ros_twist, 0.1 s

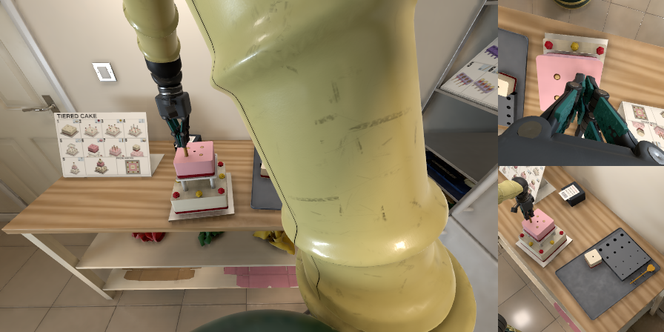R 684 -210 295, 0 0 -100, 66 75 0, 2. Base. Head -37 38. Camera 119 -52 615, 62 -48 -62, -61 -80 0

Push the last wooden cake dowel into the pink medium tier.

twist: {linear: {x: -0.007, y: -0.009, z: -0.106}, angular: {x: 0.00, y: 0.00, z: 0.00}}
gripper: {position: 0.000}
cmd_vel: {linear: {x: 0.000, y: 0.000}, angular: {z: 0.00}}
head: {pan: 0.00, tilt: 0.00}
